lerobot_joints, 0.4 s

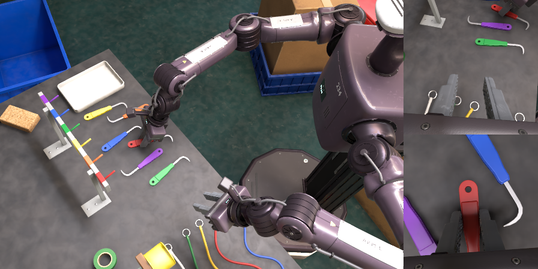R joints 81 1 -83 47 -66 -20 -71, 672 41 17, 37 14 -92, 35 -94 0, 22. L joints 41 107 -33 129 -44 12 -90, 473 307 201, 59 -36 -72, -61 -79 -11, 32. Torso joints 614. Camera 528 615 1088, -4 -49 -87, -100 -4 7
{"right_j1.pos": 80.9, "right_j2.pos": 0.9, "right_j3.pos": -83.1, "right_j4.pos": 47.1, "right_j5.pos": -65.9, "right_j6.pos": -20.2, "right_j7.pos": -71.0, "right_grip.pos": 20, "left_j1.pos": 41.1, "left_j2.pos": 106.5, "left_j3.pos": -32.9, "left_j4.pos": 129.1, "left_j5.pos": -43.8, "left_j6.pos": 12.5, "left_j7.pos": -89.6, "left_grip.pos": 29, "t1.pos": 613.6}

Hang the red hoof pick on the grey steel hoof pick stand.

{"right_j1.pos": 80.8, "right_j2.pos": 1.3, "right_j3.pos": -83.1, "right_j4.pos": 47.9, "right_j5.pos": -66.0, "right_j6.pos": -20.4, "right_j7.pos": -70.7, "right_grip.pos": 0, "left_j1.pos": 41.1, "left_j2.pos": 106.5, "left_j3.pos": -32.9, "left_j4.pos": 129.1, "left_j5.pos": -43.8, "left_j6.pos": 12.5, "left_j7.pos": -89.6, "left_grip.pos": 29, "t1.pos": 613.6}
